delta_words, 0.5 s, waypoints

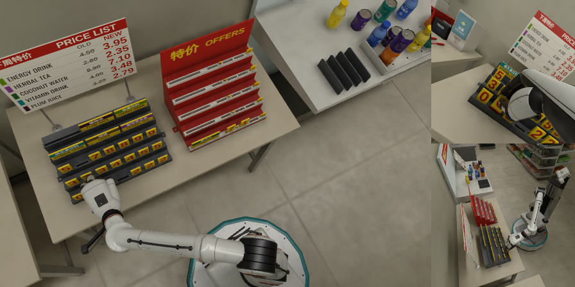R -322 1276 280, -22 92 32, -49 -39 78, 0, tips 26 77 167, 32 97 181, 4 91 183, -13 47 95, -28 47 89. Base. Camera 1353, 9 93 36, 100 -9 0

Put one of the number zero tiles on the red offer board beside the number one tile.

R right 68 up 44 away 7 tipaway 0t498505500i499493499m500493498r499500500l501500500 B500500500
